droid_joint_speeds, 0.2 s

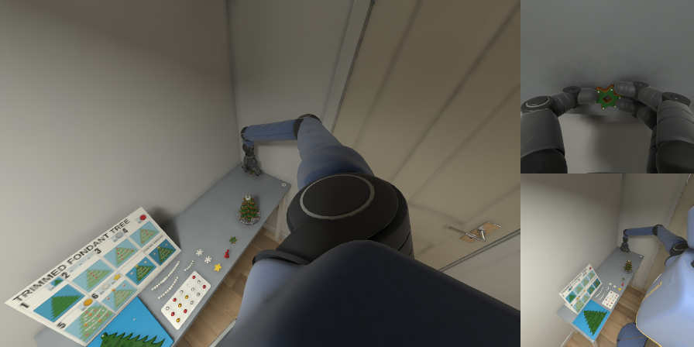R joints 60 64 -84 60 -63 -9 83, 701 -842 4, 2 -15 -99, 100 3 1, 26, tips 0 -26 159, 15 19 159, -15 25 161. Torso joints 898. Base. Head -55 43. Camera 103 -79 899, 42 -60 -68, -82 -57 0

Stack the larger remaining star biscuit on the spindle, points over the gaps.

[0.01, 0.02, 0.01, 0.04, -0.02, -0.01, 0.01, 0.93, 0.000, 0.000, 0.000, 0.000, 0.000, 0.000, 0.000, 0.000, 0.000, 0.000, 0.000, 0.000, 0.00, 0.00, 0.00]
